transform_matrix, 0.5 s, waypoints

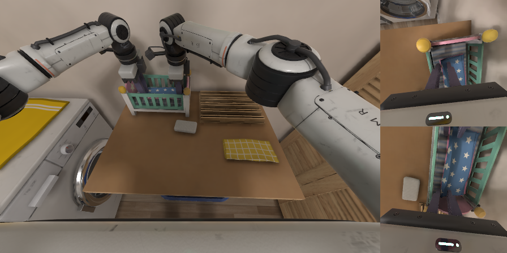R 623 46 96, 18 0 -98, 98 -3 18, 22. L 628 208 98, 19 -1 -98, 98 -3 19, 22. Base. Head 0 52. Camera 145 0 463, 62 0 -79, 0 -100 0
right matrix: 0.034 0.982 0.185 0.623 0.999 -0.034 -0.003 0.046 0.003 0.185 -0.983 0.096; gripper: 0.022
left matrix: 0.028 0.982 0.186 0.628 1.000 -0.026 -0.011 0.208 -0.006 0.186 -0.982 0.098; gripper: 0.022
base: 0.000 0.000 0.000
head: 0.000 0.908

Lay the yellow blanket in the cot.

right matrix: 0.034 0.979 0.202 0.621 0.999 -0.034 -0.003 0.046 0.003 0.202 -0.979 0.109
left matrix: 0.027 0.979 0.203 0.626 1.000 -0.026 -0.011 0.209 -0.005 0.203 -0.979 0.110
